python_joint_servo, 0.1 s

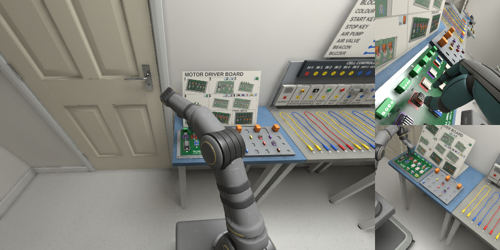R joints -15 38 13 63 -40 101 121, 520 85 71, -1 -2 -100, -7 -100 2, 11, tips 13 23 104, 13 56 105, 6 36 61. Torso joints 370. Base. Camera 23 154 549, 74 -5 -67, -6 -100 0
arm.servo_j([-0.261, 0.658, 0.235, 1.103, -0.706, 1.756, 2.105])
arm.gripper.move(0.011)
arm.move_thumb(0.013, 0.023, 0.104)
arm.move_index(0.013, 0.056, 0.105)
arm.move_middle(0.006, 0.036, 0.061)
torso.move(0.370)
base.move(0.000, 0.000, 0.000)

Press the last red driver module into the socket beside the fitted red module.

arm.servo_j([-0.170, 0.541, 0.212, 1.193, -0.707, 1.713, 1.997])
arm.move_thumb(0.013, 0.022, 0.104)
arm.move_index(0.013, 0.055, 0.105)
arm.move_middle(0.006, 0.036, 0.062)
